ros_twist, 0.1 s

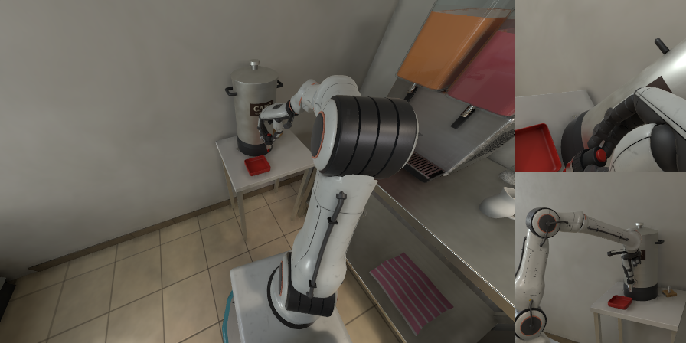R 658 -116 190, 18 -5 -98, 78 62 11, 20, tips 21 47 176, 34 89 178, 8 88 178, -14 61 79, -31 60 72. Base. Camera 18 133 692, 64 -19 -74, -28 -96 0

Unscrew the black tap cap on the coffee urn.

twist: {linear: {x: 0.005, y: 0.003, z: 0.000}, angular: {x: 0.02, y: -0.01, z: 1.64}}
gripper: {position: 0.005}
thumb: {thumb_x: 0.000, thumb_y: 0.000, thumb_z: 0.000}
index: {index_x: 0.000, index_y: 0.000, index_z: 0.000}
middle: {middle_x: 0.000, middle_y: 0.000, middle_z: 0.000}
ring: {ring_x: 0.000, ring_y: 0.000, ring_z: 0.000}
little: {little_x: 0.000, little_y: 0.000, little_z: 0.000}
cmd_vel: {linear: {x: 0.000, y: 0.000}, angular: {z: 0.00}}
